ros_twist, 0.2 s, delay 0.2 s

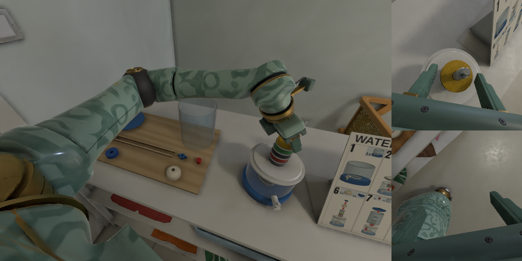R 297 -386 736, 0 0 -100, -13 -99 0, 110. L 558 27 1019, 42 -38 -83, -68 -74 0, 65. Base. Head 36 42. Camera 151 49 1337, 60 44 -67, 59 -81 0

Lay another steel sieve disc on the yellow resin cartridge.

right_twist: {linear: {x: 0.000, y: 0.000, z: 0.000}, angular: {x: 0.00, y: 0.00, z: 0.00}}
right_gripper: {position: 0.110}
left_twist: {linear: {x: -0.033, y: 0.042, z: 0.066}, angular: {x: 0.00, y: 0.00, z: 0.00}}
left_gripper: {position: 0.065}
cmd_vel: {linear: {x: 0.000, y: 0.000}, angular: {z: 0.00}}
head: {pan: 0.00, tilt: 0.00}
